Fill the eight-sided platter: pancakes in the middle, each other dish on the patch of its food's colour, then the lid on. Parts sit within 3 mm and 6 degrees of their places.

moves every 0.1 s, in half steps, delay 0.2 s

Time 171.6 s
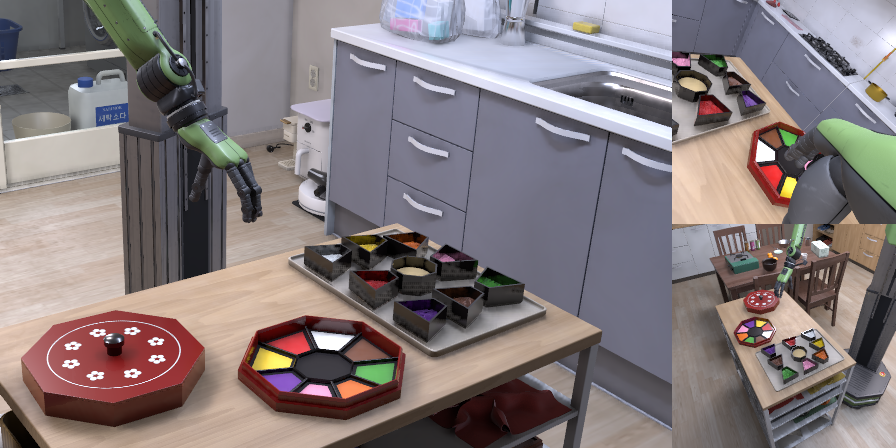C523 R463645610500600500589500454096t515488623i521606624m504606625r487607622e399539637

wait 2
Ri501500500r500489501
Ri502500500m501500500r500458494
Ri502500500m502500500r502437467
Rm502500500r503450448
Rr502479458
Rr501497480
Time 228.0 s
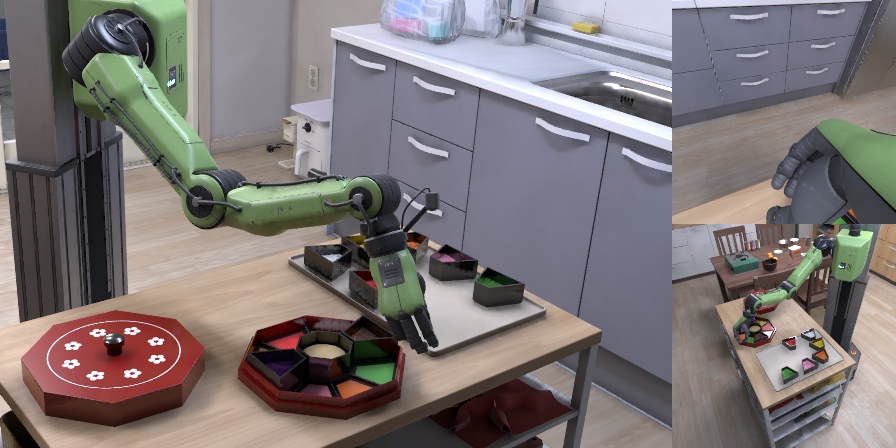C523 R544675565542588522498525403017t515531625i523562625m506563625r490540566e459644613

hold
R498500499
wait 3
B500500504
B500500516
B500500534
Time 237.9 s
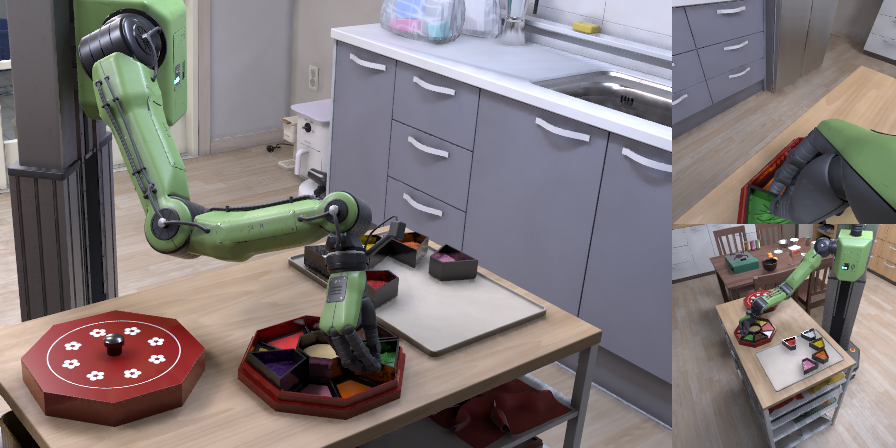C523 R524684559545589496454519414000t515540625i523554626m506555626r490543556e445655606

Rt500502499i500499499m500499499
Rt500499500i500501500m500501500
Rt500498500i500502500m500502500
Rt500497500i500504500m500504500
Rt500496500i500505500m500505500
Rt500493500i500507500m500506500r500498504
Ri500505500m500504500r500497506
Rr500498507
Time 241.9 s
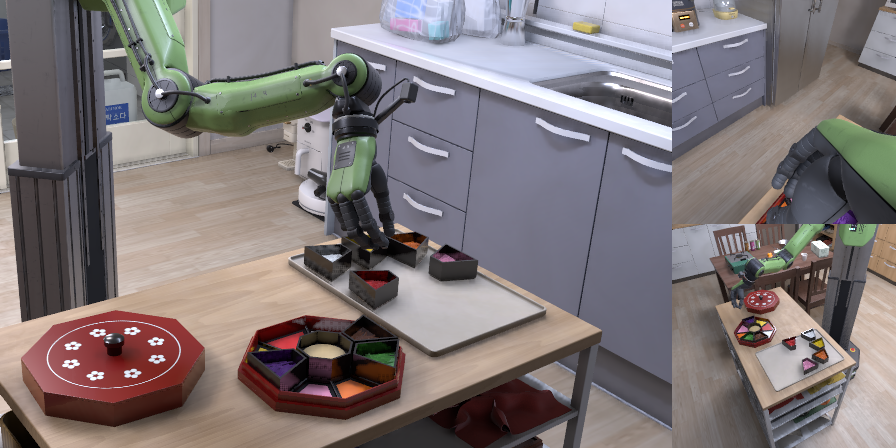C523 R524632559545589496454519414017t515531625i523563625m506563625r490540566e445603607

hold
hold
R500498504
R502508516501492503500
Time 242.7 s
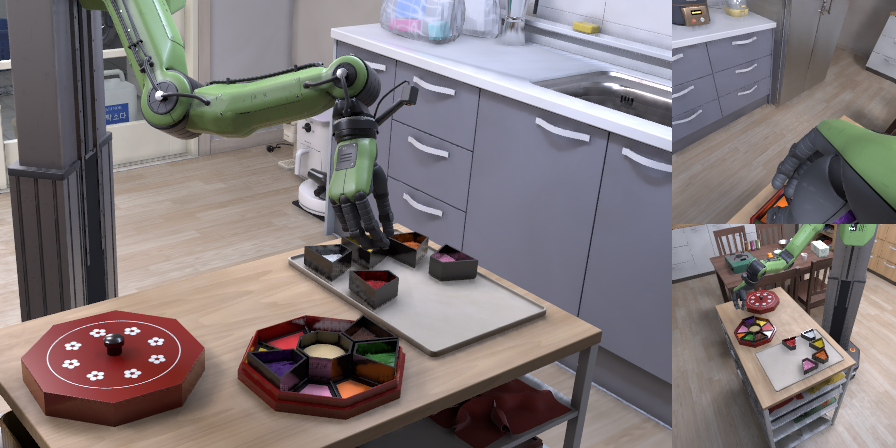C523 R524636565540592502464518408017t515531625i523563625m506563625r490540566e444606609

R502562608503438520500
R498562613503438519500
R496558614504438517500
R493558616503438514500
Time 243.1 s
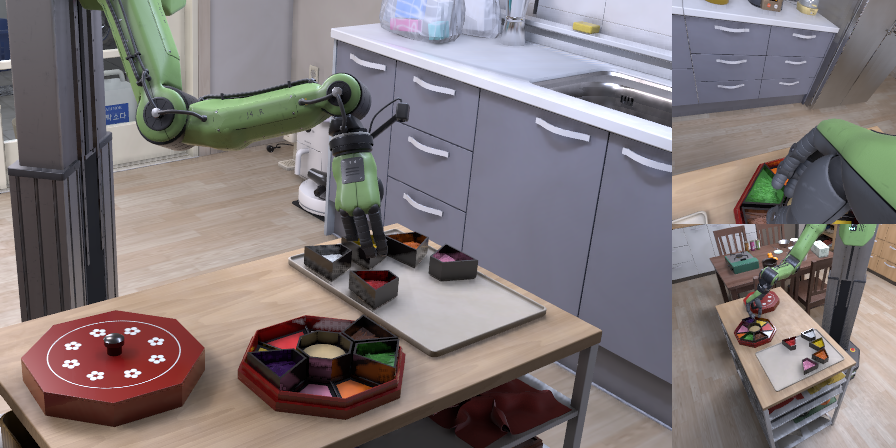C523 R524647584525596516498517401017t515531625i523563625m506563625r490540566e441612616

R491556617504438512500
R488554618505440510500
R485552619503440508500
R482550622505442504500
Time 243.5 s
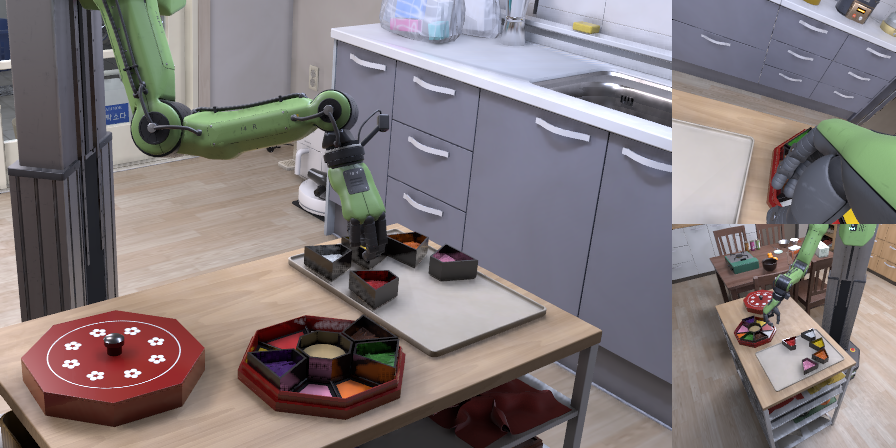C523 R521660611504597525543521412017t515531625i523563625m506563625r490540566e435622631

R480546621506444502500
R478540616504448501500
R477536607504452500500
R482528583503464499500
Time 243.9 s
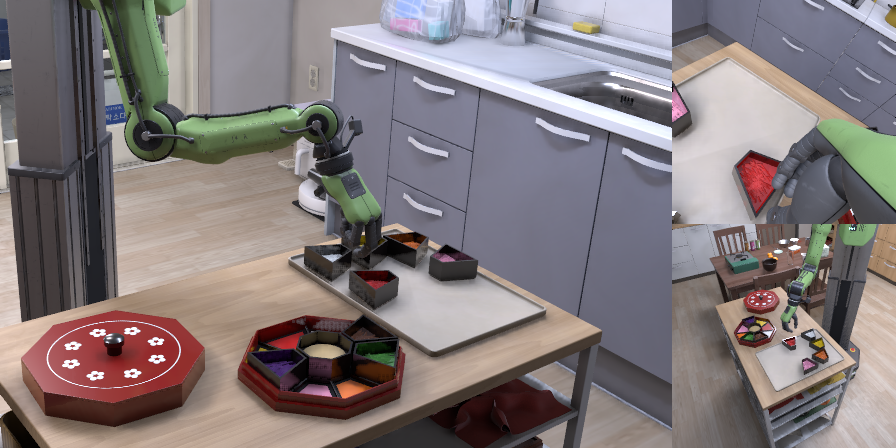C523 R516670635491596526573524437017t515531625i523563625m506563625r490540566e429628646

R489518556503478499500
R495508528503490499500
hold
hold
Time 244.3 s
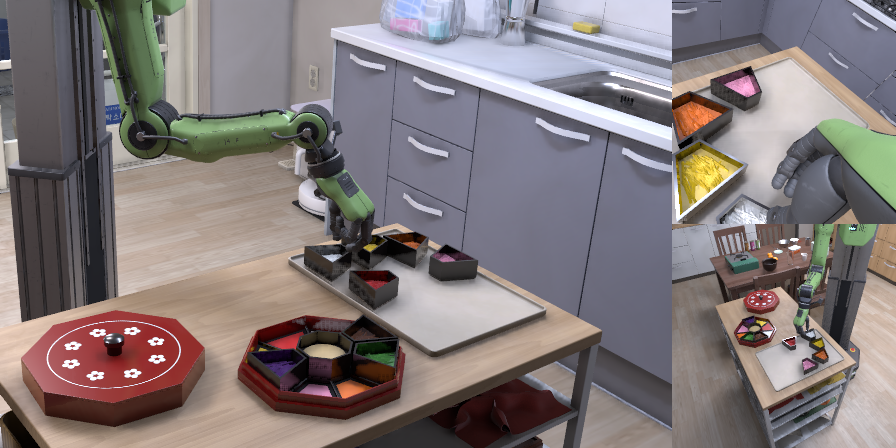C523 R513674648487596525584524452017t515531625i523563625m506563625r490540566e425629654

R499500502500500500500
hold
hold
R500508500
R498518499499498502500
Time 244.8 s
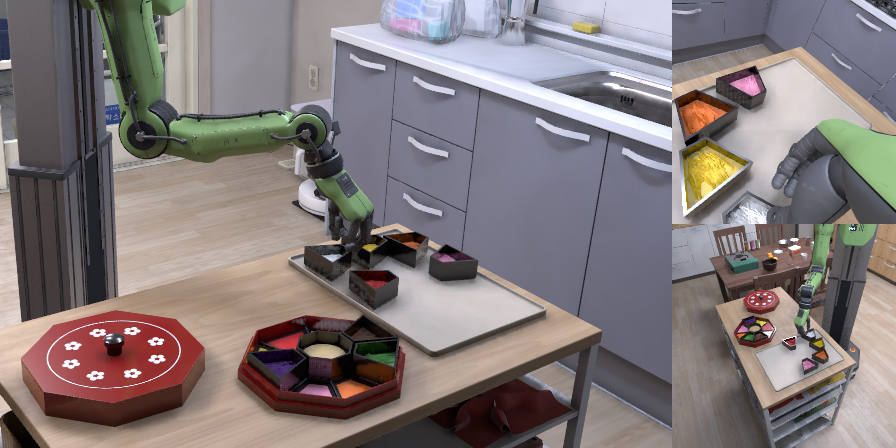C523 R513674648487596526584524452017t515531625i523563625m506563625r490540566e425629654

R496532499
R498538499
R498536499
R500528500
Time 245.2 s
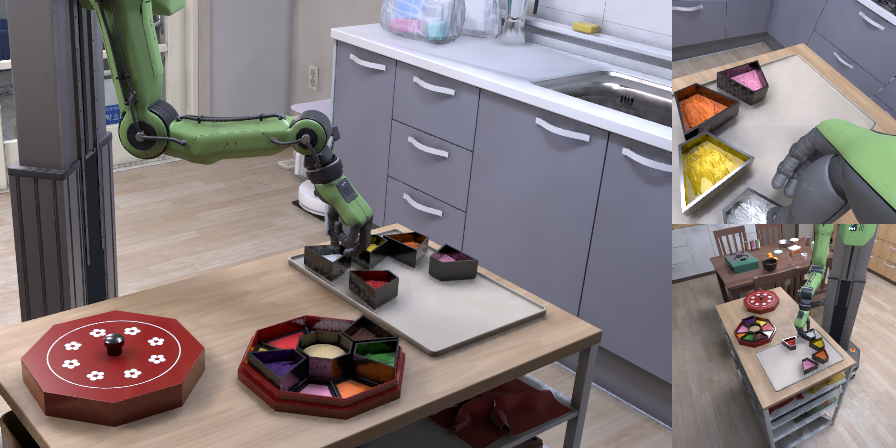C523 R512679648486596525584525453017t515531625i523563625m506563625r490540566e425629654

hold
R500504500
hold
hold
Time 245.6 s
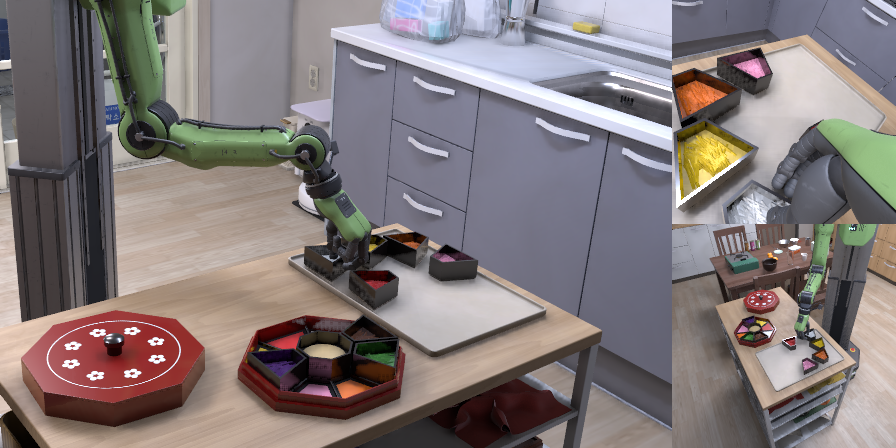C523 R512684648486596525584525453017t515531625i523563625m506563625r490540566e425629654

Rt500506500i500495500m500495500
hold
Rt500506500i500495500m500494500
Rt500506500i500495500m500494500
Rt500505500i500495500m500494500
Rt500505500i500495500m500494500
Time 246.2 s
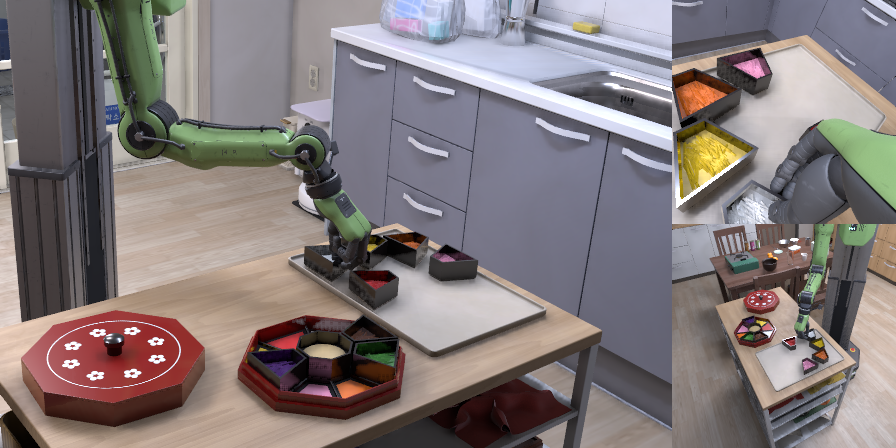C523 R512684648486596525584525453006t515537625i523558625m506557626r490540566e425629654

Rt500504499i500499500m500498499
Rt501509497i500498499m499497498r500500499
Rt501513495i499496498m499495497r500500497
hold
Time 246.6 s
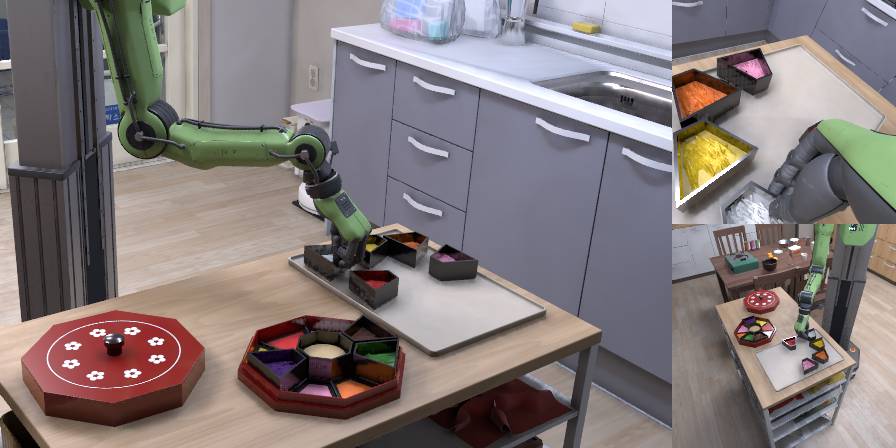C523 R512684648486596525584525453001t515539625i524554626m507554626r490540566e425629654

Rt501511496m500494497r500500497
R499490502r500500497
R499474502t501510497
R502454501r500500497
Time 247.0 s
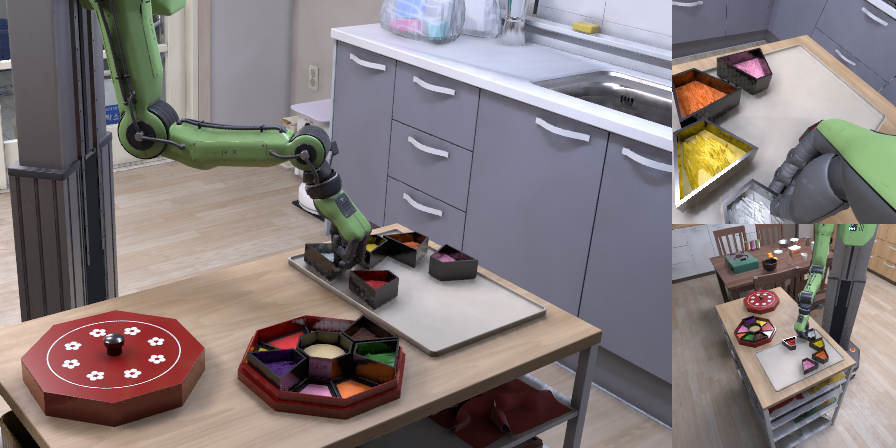C523 R512684648486596525584525453000t515540625i524555626m506554626r490540562e424629654

R500438500
R500440489500506500500r500501497
R499456470500516500500
R497474443498530499500
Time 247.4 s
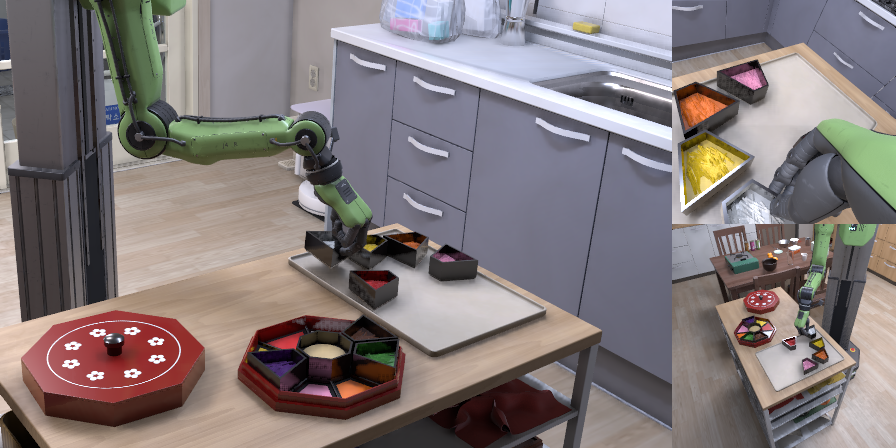C523 R512675648486596525584525453000t515540625i524554626m507554626r490540559e425629654

R494484422498542499500r500501499
R488490405500552500500
R485490391500562500500
R482492388500568500500r500501499
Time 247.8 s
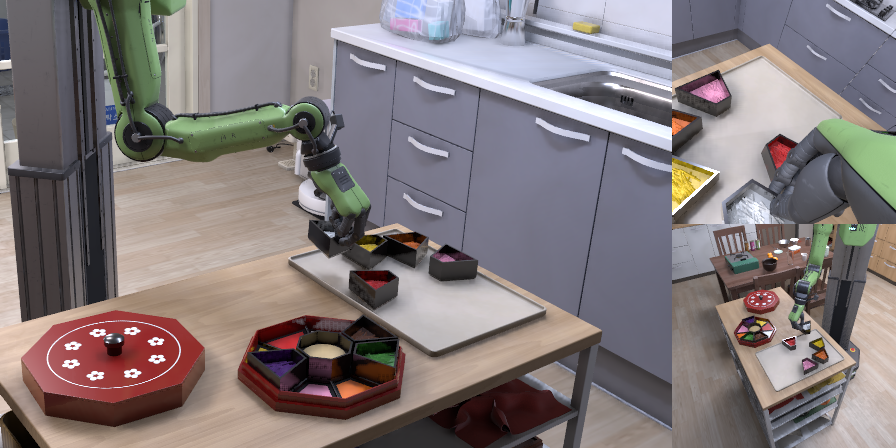C523 R512668635493596527571524434000t515540625i524554626m507554626r490542557e424628643

R481494391500570500500
R477496401500570500500
R478496409500570500500
R478498420502570501500
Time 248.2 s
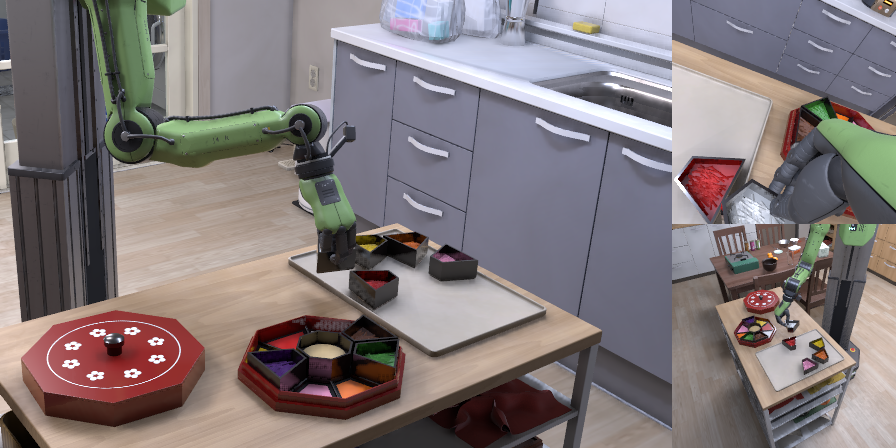C523 R508667613506596527532524408000t515540625i524555626m507554626r490543556e423625630

R480500432502572501500
R480502443502572501500
R481502450502572501500
R482504458500570500500
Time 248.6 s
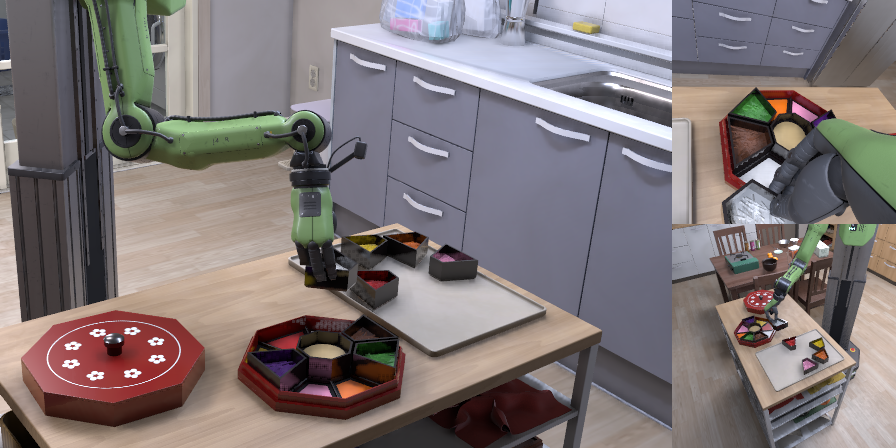C523 R505667598519596522483525405000t515540625i524554626m507554626r490543556e427621623

R483506466499570502500
R484506474499570502500
R486504481497570503500
R485504488496568505500
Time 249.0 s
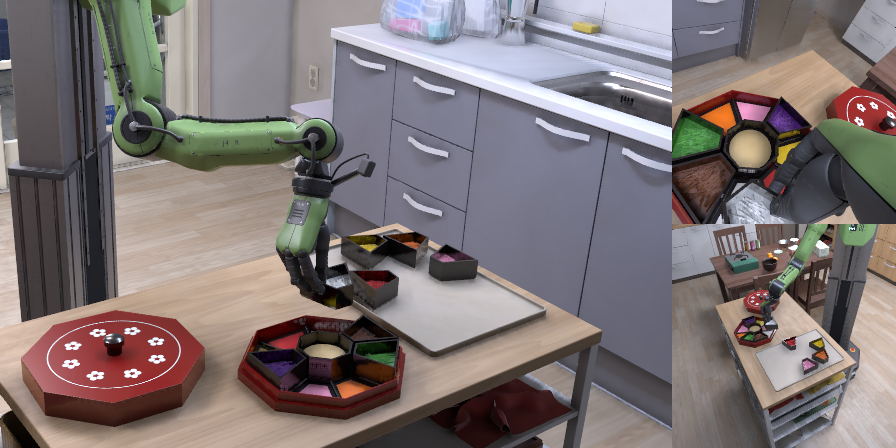C523 R501669589526596511439525425000t515540625i524555626m507554626r490543556e433619622

R486502492495566507500
R486500497495554507500
R489498500496538505500
R494500500497522503500
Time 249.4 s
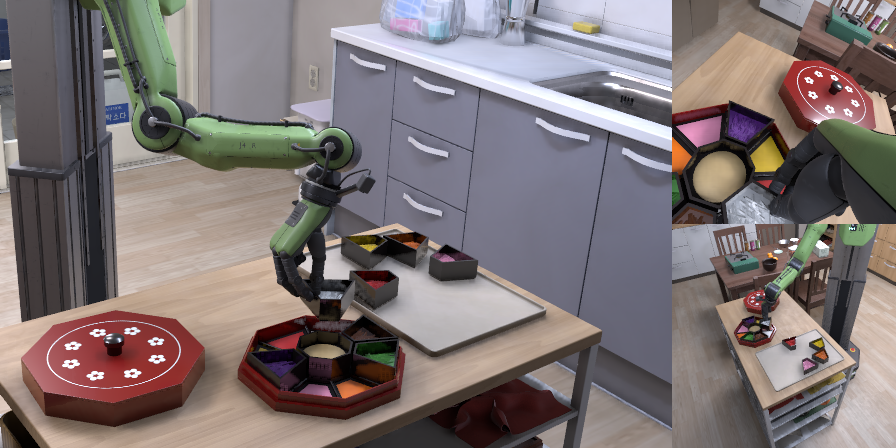C523 R498669586525597495410521461000t515540625i524555626m507554626r490543556e441616622

hold
hold
hold
B500500504
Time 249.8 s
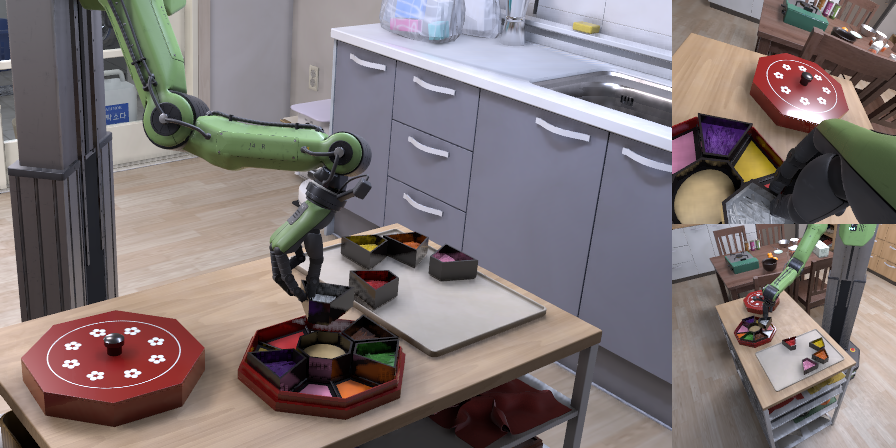C523 R497670586522597490405518474000t515540625i524555626m507554626r490543556e443615622

B500500514
R499498502 B500500523
B500500522
hold
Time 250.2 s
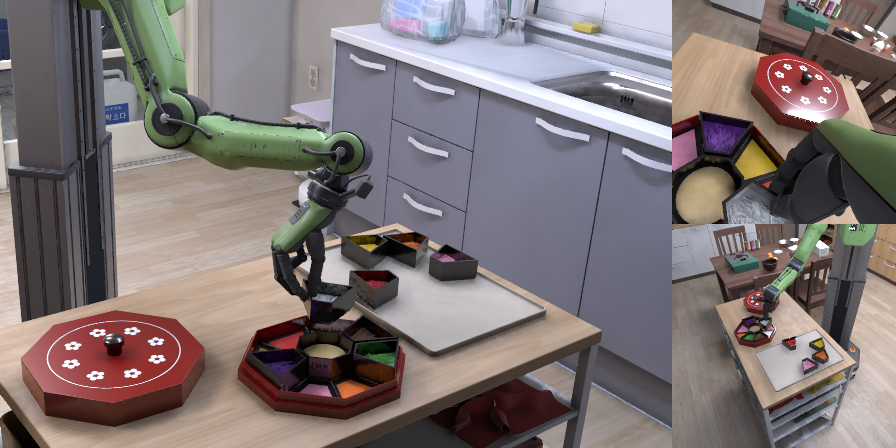C523 R500670588522597491406519471000t515540625i524555626m507554626r490543556e445615624

hold
hold
hold
hold
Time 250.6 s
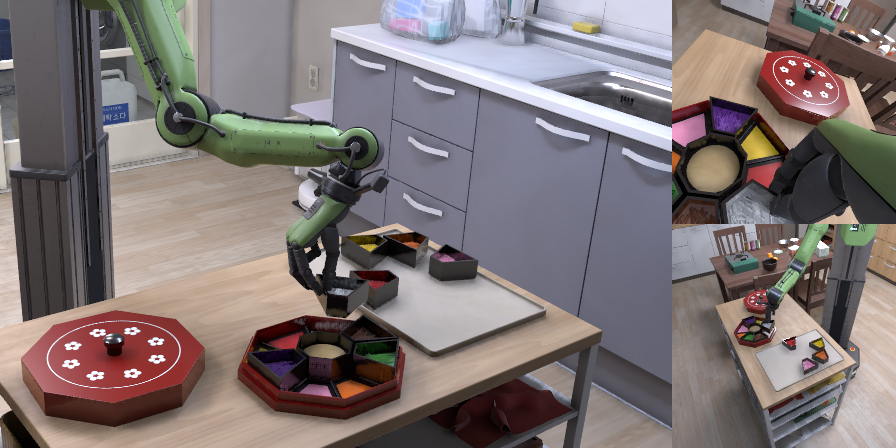C523 R503669591522597491407518469000t515540625i524554626m507554626r490543556e447615624

hold
R493506495499502502500
R487516489
R489532489
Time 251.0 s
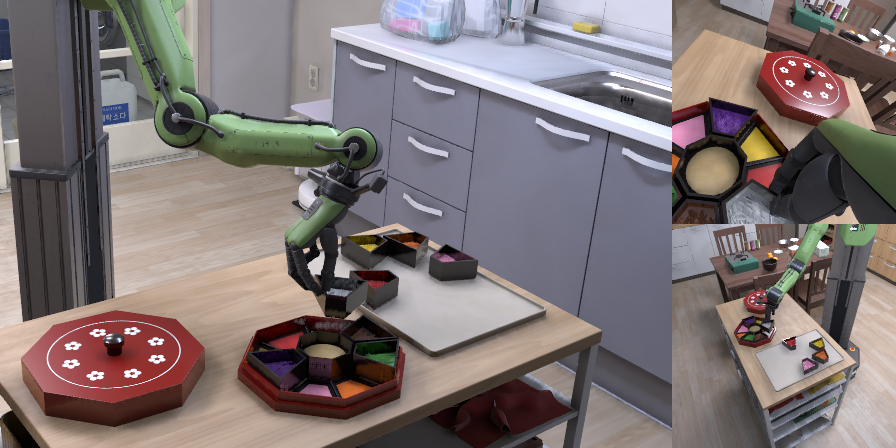C523 R503669591522597491407518469000t515540625i524554626m507554626r490543556e446615624

R493542495
R498544499503500499500
R500540500
R502530501501500498500
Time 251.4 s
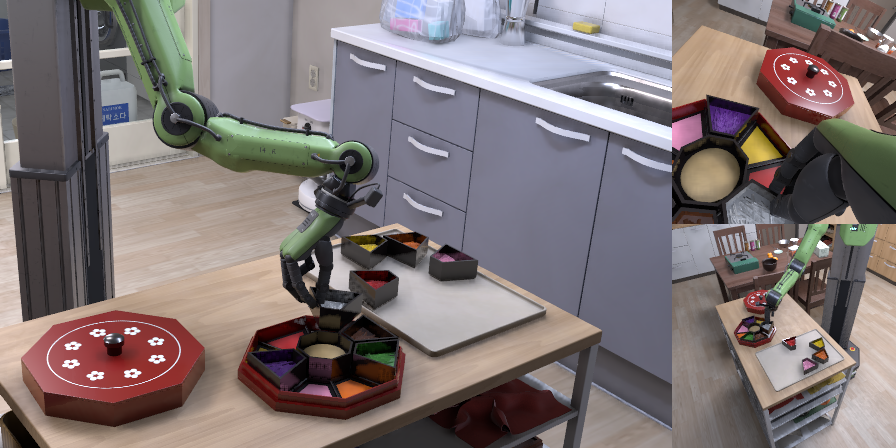C523 R501677589521597491406518470000t515540625i524555626m507554626r490543556e446616625

R500520500
R500514500501500498500
R500512500
hold
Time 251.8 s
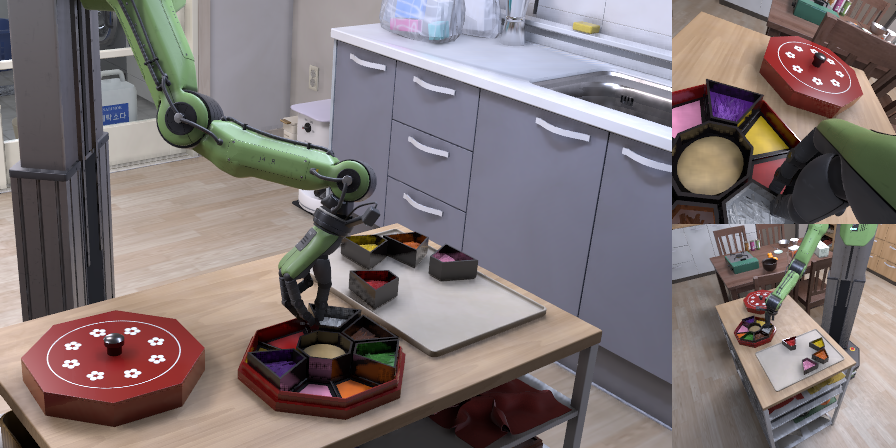C523 R501682589522597492407519470000t515540625i524555626m507554626r490543556e447615626

R502502501
hold
hold
Rt501508497m499496498
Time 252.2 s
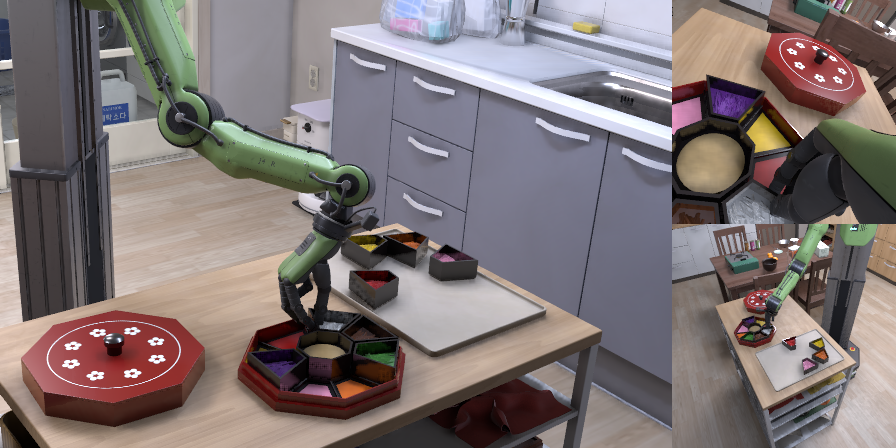C523 R501684589522597493407519470000t515540625i524554625m506554626r490543556e448615626

Rt500503499i500499499m500499499
Rt500499500i500501500m500501500
Rt500498500i500502500m500502500
Rt500497500i500503500m500503500
Rt500496500i500505500m500504500
Rt500493500i500507500m500507500r500498504
Ri500505500m500505500r500497506
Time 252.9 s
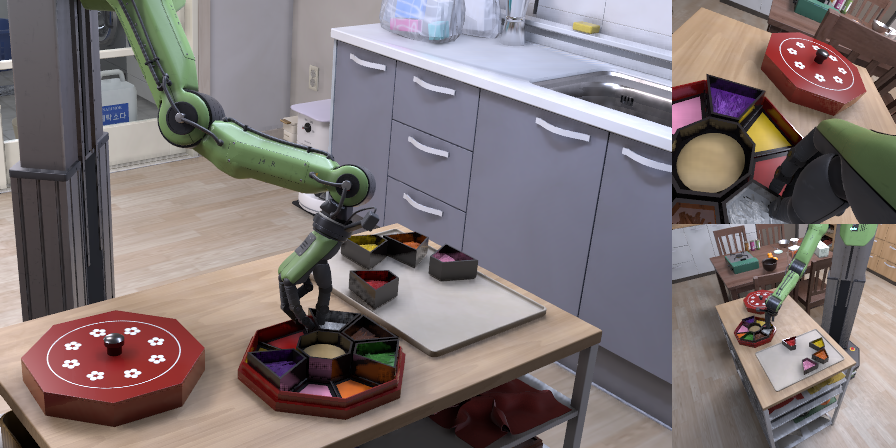C523 R501684589522597493407519470005t515537625i524557625m507557626r490543556e448615626

Rr500497507
Rr500499506
hold
Rr500501502
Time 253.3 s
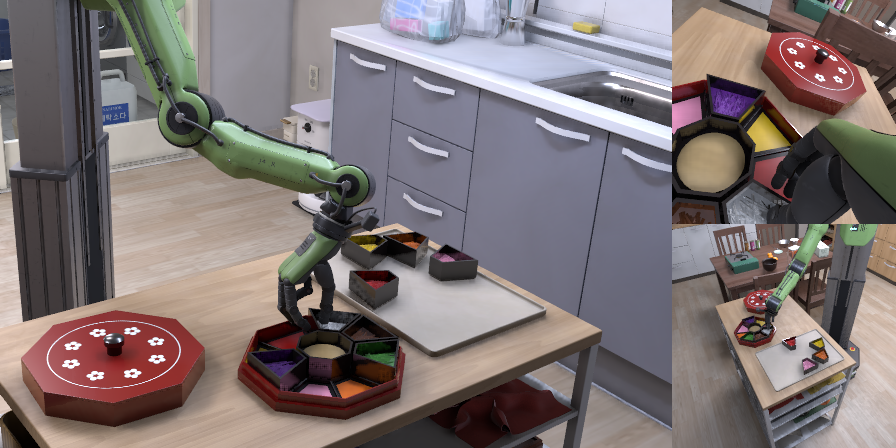C523 R501684589522597493407519470017t515531625i524563625m507563626r490540563e448615626

hold
Rr500500501
hold
R499498502
R499486502
R500472500499500502500
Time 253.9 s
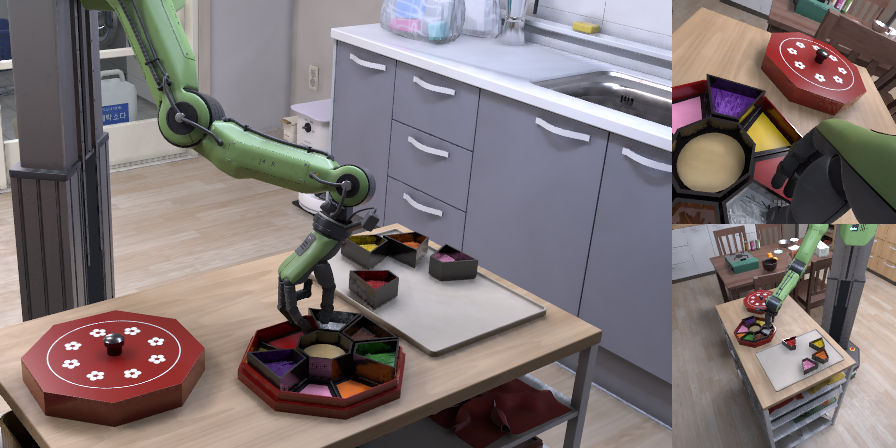C523 R501684589522597493407519470017t515531625i524563625m507563626r490540566e448615626

R506460502499494502500
R510458506502484501500
R517472511507470498500
R526490517512458498500
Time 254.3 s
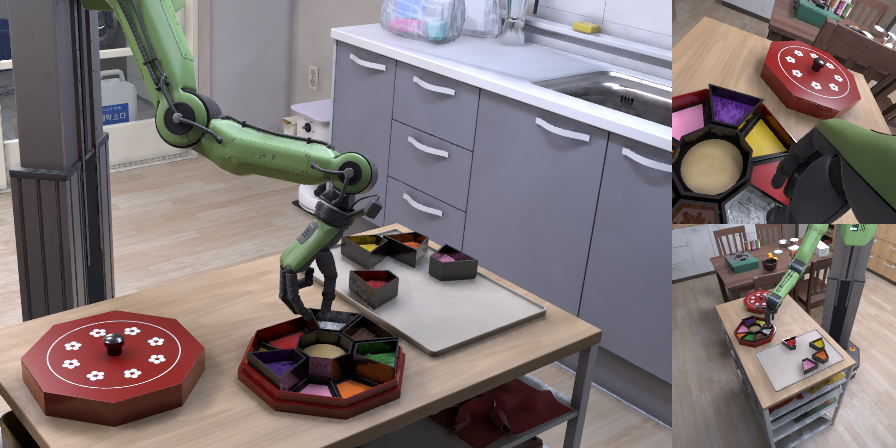C523 R502677590522597494408519465017t515531625i524563625m507563626r490540566e446616625

R534500522514446497500
R539500526514438497500
R538500528514434497500
R537500532512434496500
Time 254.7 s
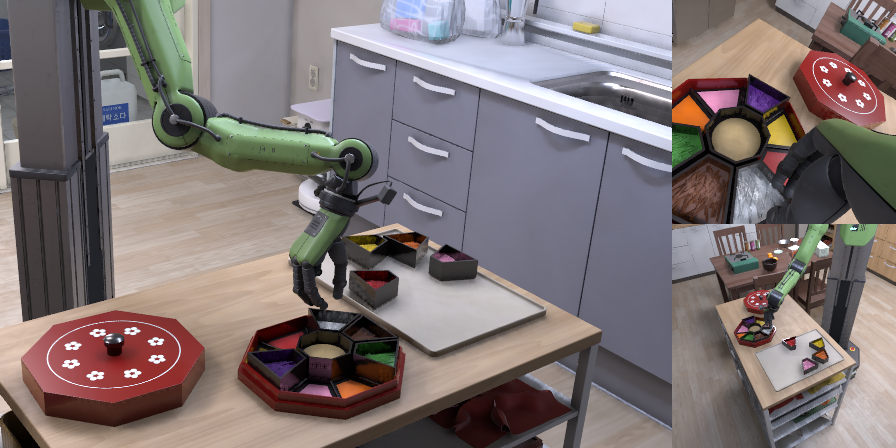C523 R508675594523597511426525437017t515531625i524563625m507563626r490540566e445617626

R536500534510434497500
R536500534506432496500
R536500534504432495500
R533500537502432494500
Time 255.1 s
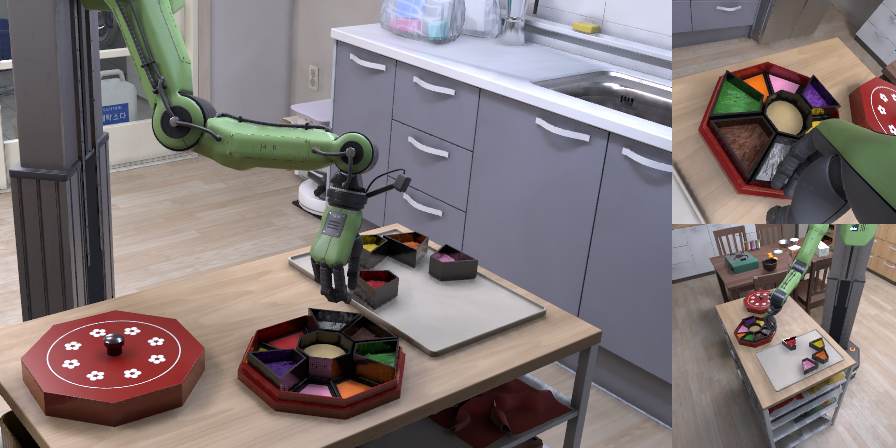C523 R516675601515595527464531412017t515531625i524563625m507563626r490540566e445618628

R532500538500434496500
R532500538498434495500
R532500538494432493500
R531500540492432493500
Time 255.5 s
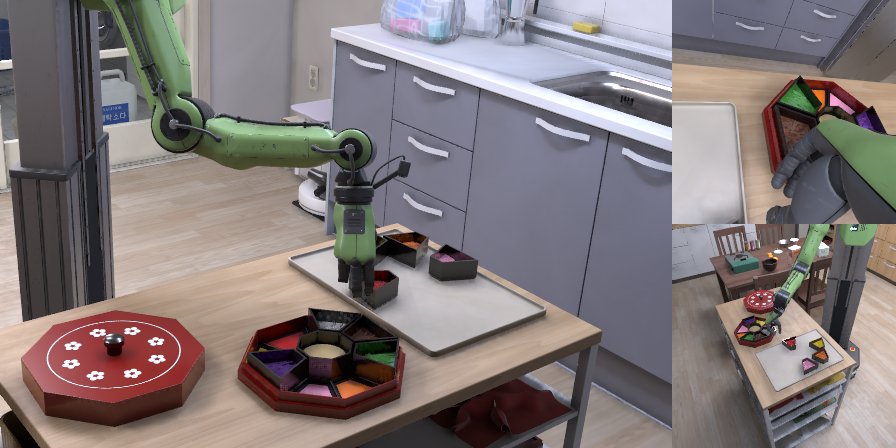C523 R522675609504595532510532406017t515531625i524563625m507563626r490540566e444619631

R529500541490434492500
R529498541488436491500
R525498540486438492500
R523496535486444492500
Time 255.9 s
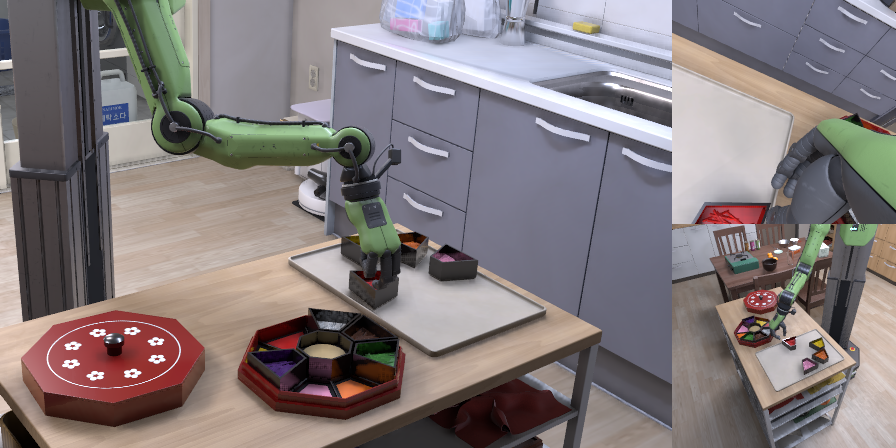C523 R528675617495597525554524419017t515531625i524563625m507563626r490540566e443621635

R519498529488458493500
R512500520491474494500
R505500510496486499500
hold
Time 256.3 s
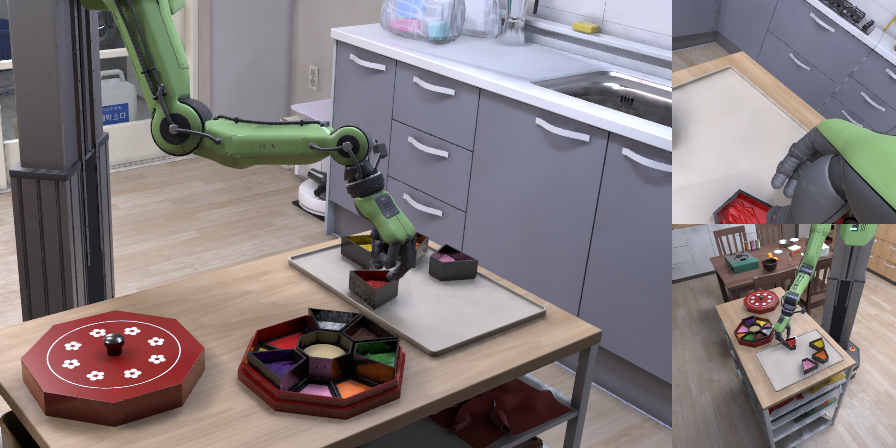C523 R532675622493599515577515438017t515531625i524563625m507563626r490540566e442623638

R502500501500500500500
hold
R500502500
R500510500
R498520499501500498500
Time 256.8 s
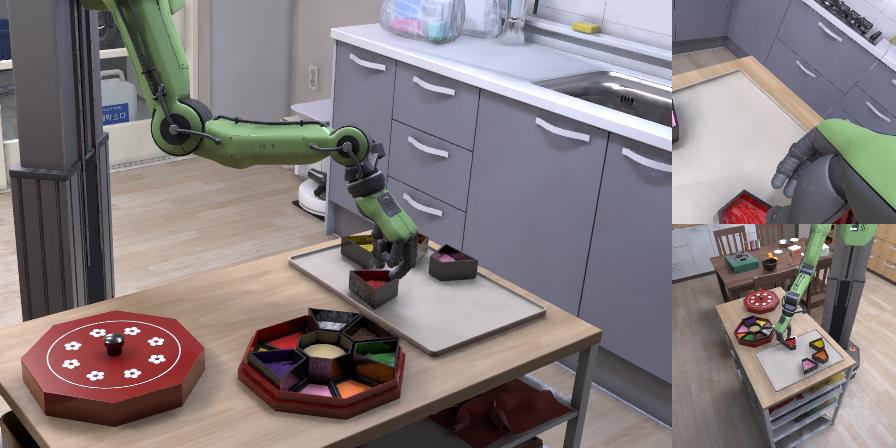C523 R532675622493599514579514440017t515531625i524563625m507563626r490540566e442623639

R500530500
R500536500503502499500
R500534500
R500526500
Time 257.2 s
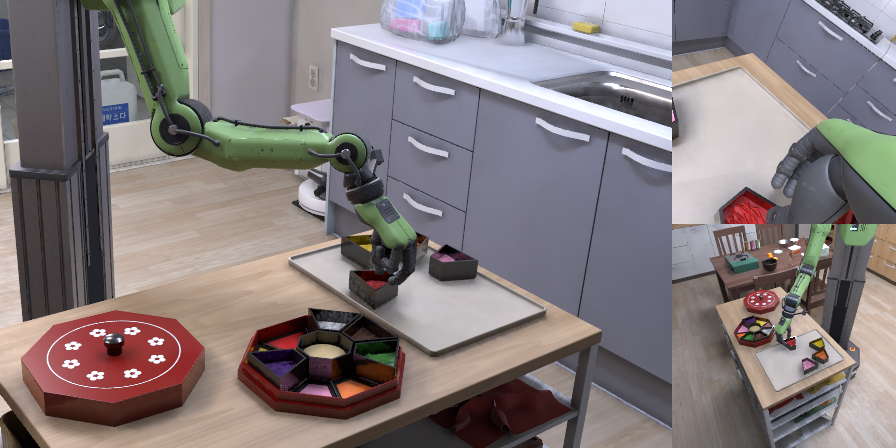C523 R532679622493599514579514440017t515531625i524563625m507563626r490540566e442623639

R500514500
hold
hold
hold
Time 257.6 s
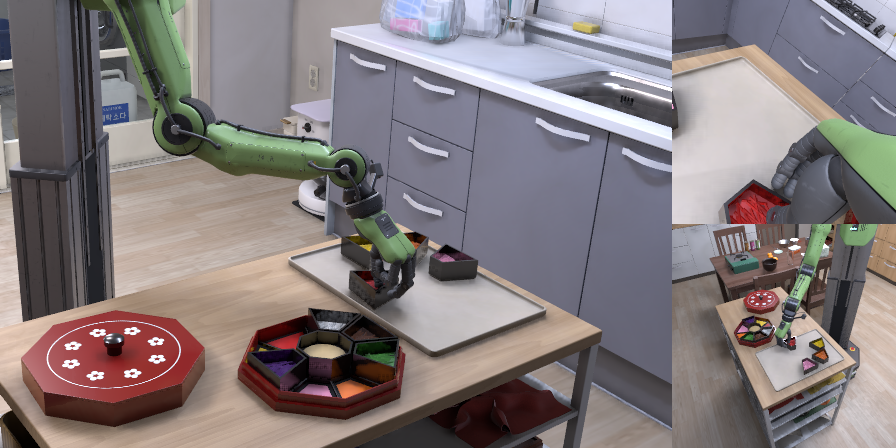C523 R532684622494599515579514440017t515531625i524563625m507563626r490540566e443623640

Rt500507499i500495500m500494499
hold
Rt500506500i500495500m500494500
Rt500504500i500495500m500495500
Rt500503500i500495500m500495500
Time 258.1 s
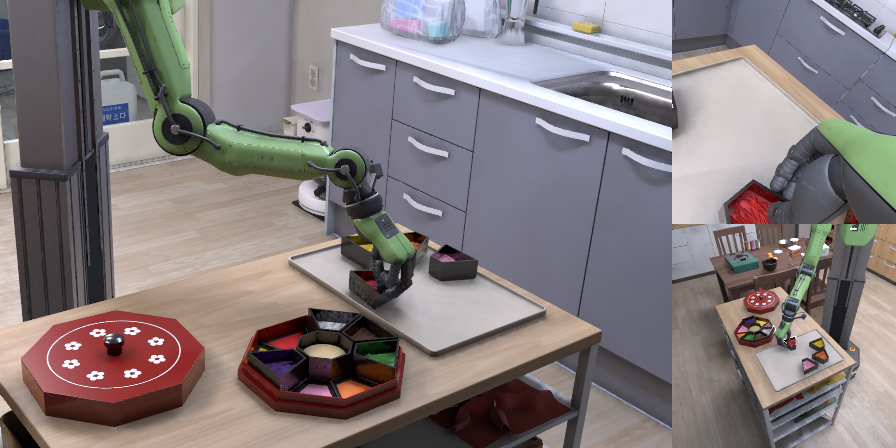C523 R532684622494599515579514440006t515537624i524558625m507557625r490540566e443623640

Rt500505500i500495500m500495500
Rt500502499i500499499m500499499
Rt501506497i499498498m499498498r500500499
Rt501510496i499497498m499496497r500500497
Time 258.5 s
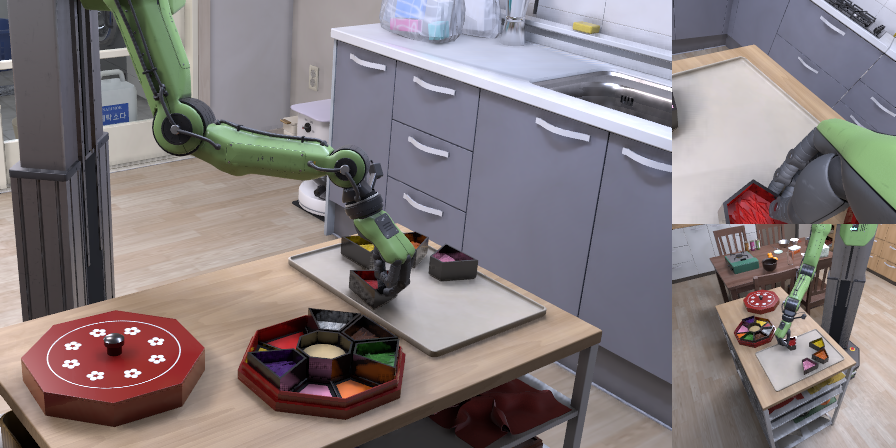C523 R532684622494599515579514440001t515538625i524554626m507554626r490540566e443623640

hold
Rr500500497
Ri499496499r500500497
Rt501508497
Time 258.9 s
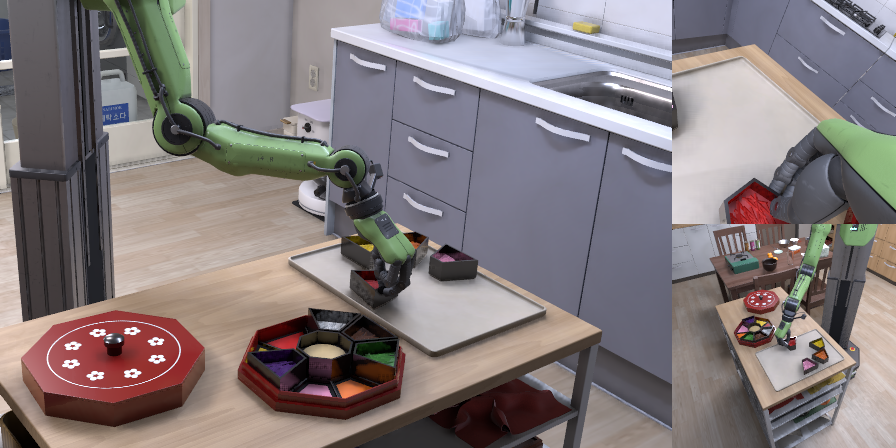C523 R532684622494599515579514440000t515540624i524554625m506554625r490540563e443623640

R501500503r500500497
hold
Rr500501497
hold
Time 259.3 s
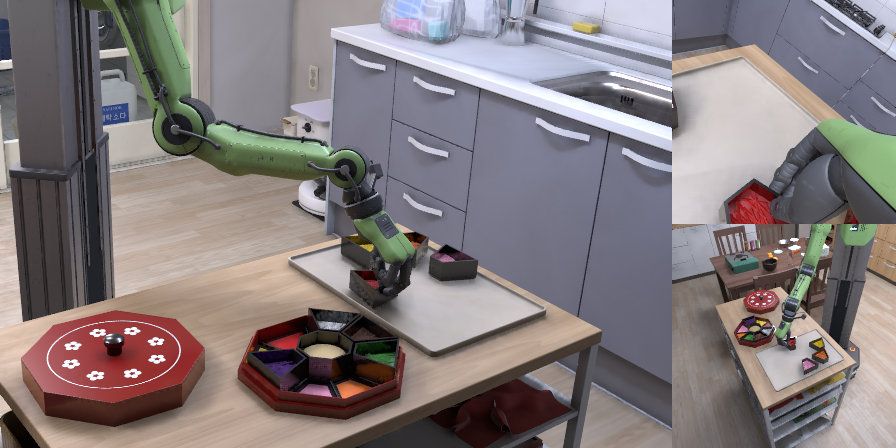C523 R532684623494599515579514440000t515539624i524554625m506554625r490540559e443623640

hold
R500484500i499497499r500501498
R500468500
R500450500497500501500
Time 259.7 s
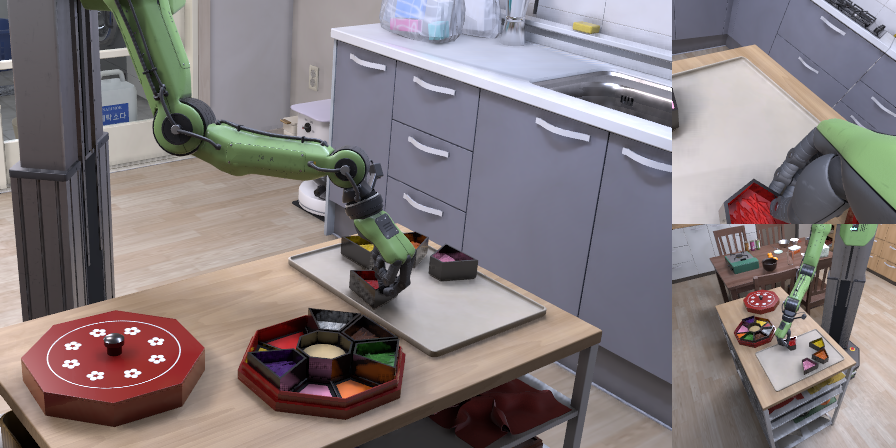C523 R532683623494599515579514440000t515539624i524554625m506554625r490541557e442623640

R499442502497500501500t500508498r500502499
R494446493498506499500
R484460481500514500500
R472478463501524503500
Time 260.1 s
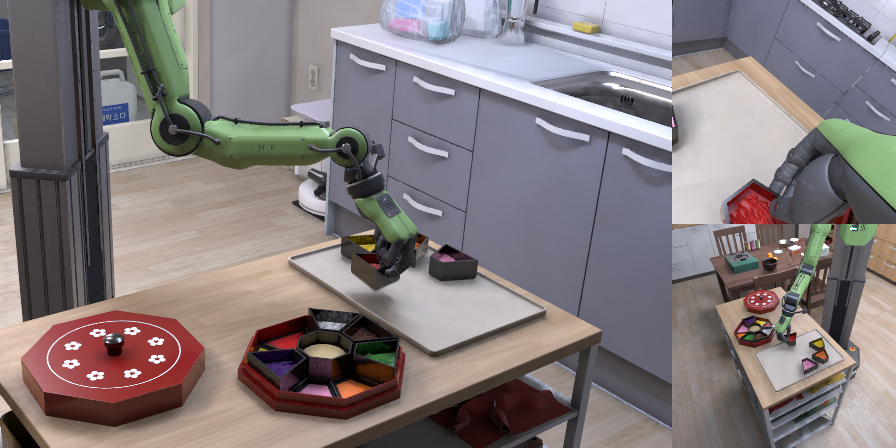C523 R532672622494599514578513438000t515539624i523554625m506554625r490543555e441623638

R464490449504534501500
R449498433504548501500
R436498421502558501500
R430496416502564501500
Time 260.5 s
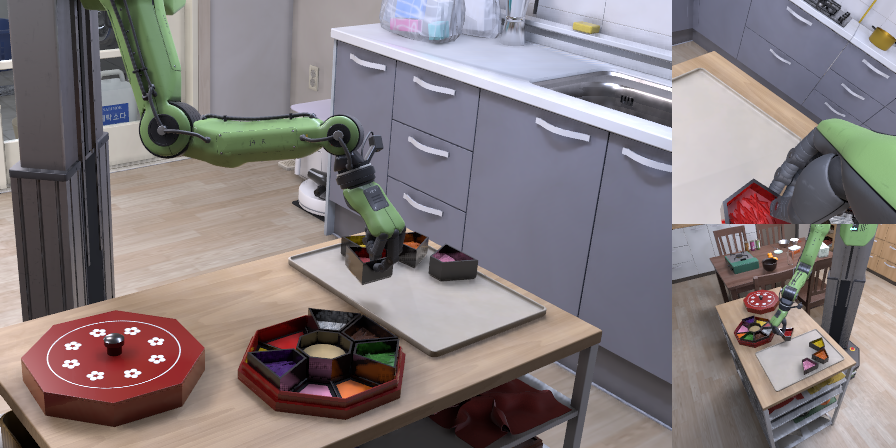C523 R524669612497599517561515422000t515539624i523554625m506554625r490544555e436622631

R428496422500566500500
R428498431500568500500
R431500441499566502500
R431502445497566501500
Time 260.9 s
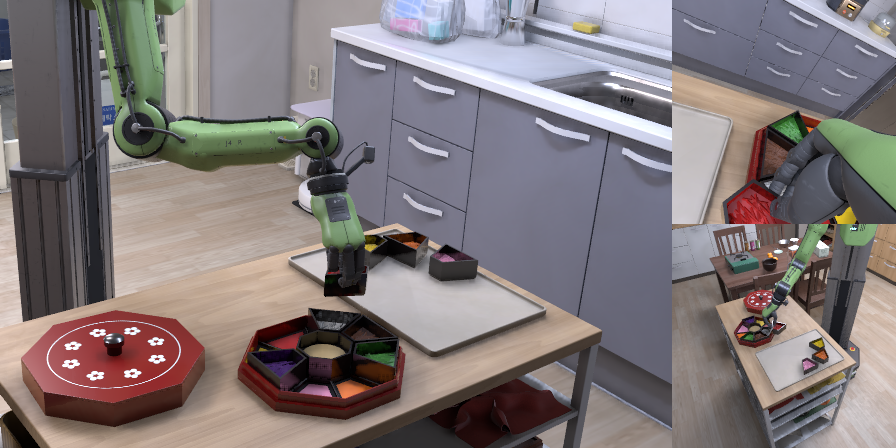C523 R510669596505598517519516403000t515539624i523554625m506554625r490544555e428620622

R432502449495566502500
R433500452493564502500
R436498455490558503500
R449498465490542503500
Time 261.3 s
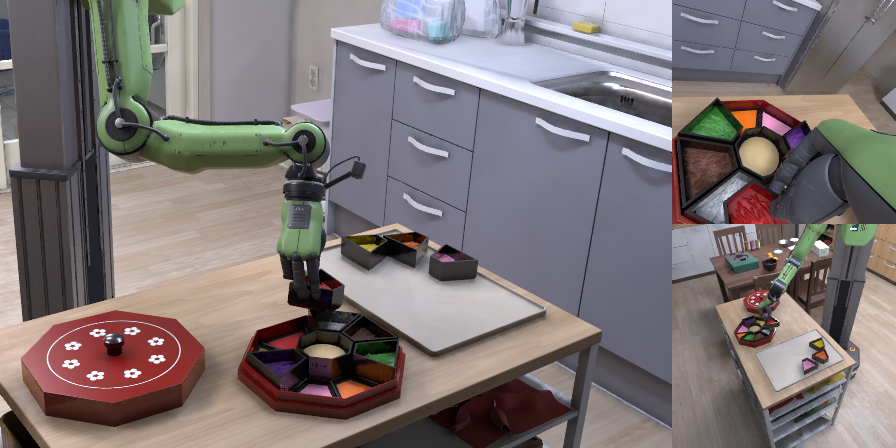C523 R496670586511599510473513405000t515539624i523554625m506554625r490544555e424618616

R466496478492528503500
R483498489497514503500
hold
hold
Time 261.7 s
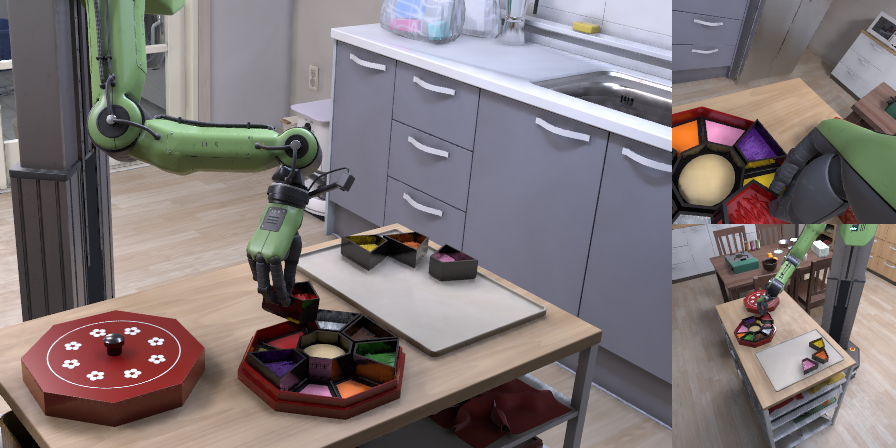C523 R488669580511599503452508413000t515539624i523554625m506554625r490544555e422617614

hold
hold
R499504502498496495500
R499514504497494490500
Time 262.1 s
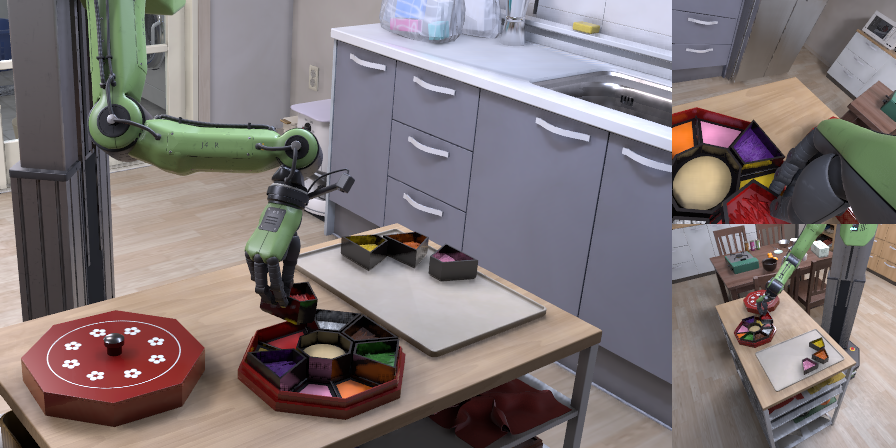C523 R488669580511599503452508413000t515539624i523554625m506554625r490544555e422617614

R499530504500494489500
R499544502503498493500
R500548500504500495500
R501542498503500497500
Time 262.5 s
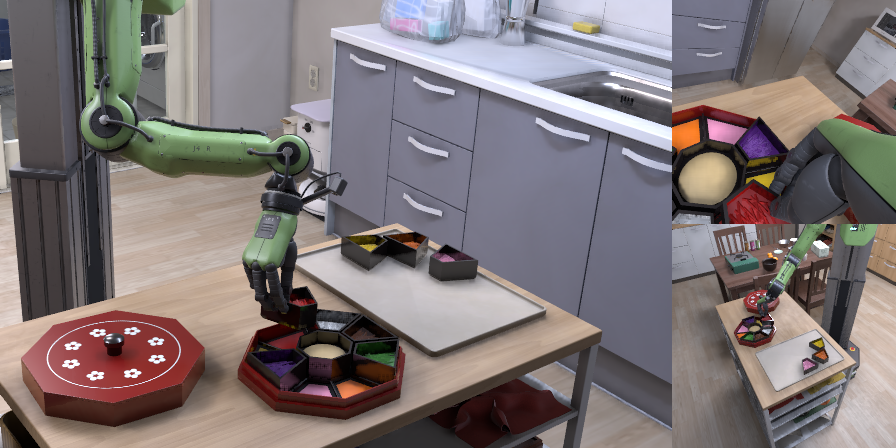C523 R488675580517599503455510411000t515539624i523554625m506554625r490544555e419618615

R500524500
hold
hold
hold
